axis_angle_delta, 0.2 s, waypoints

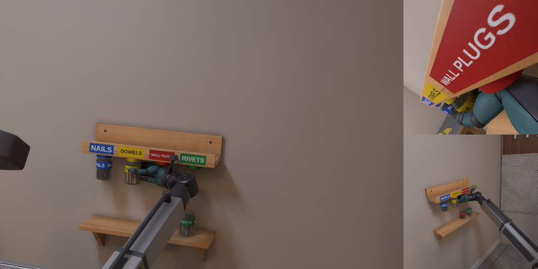R 754 79 1129, -15 99 0, 99 15 0, 53, tips 15 9 123, 22 77 123, 4 78 123, -13 77 120, -28 75 108. Base. Camera -980 -524 1588, 96 20 -17, 22 -97 7

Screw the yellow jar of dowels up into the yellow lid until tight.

position: 0.1 -0.2 0.0; rotation: -0.01 -0.01 -1.00 2.8; gripper: 5.3; thumb: 0.0 0.0 -0.1; index: 0.0 0.1 0.0; middle: 0.0 0.0 0.0; ring: 0.0 0.2 0.0; little: 0.0 0.2 0.0
base: 0.0 0.0 0.0
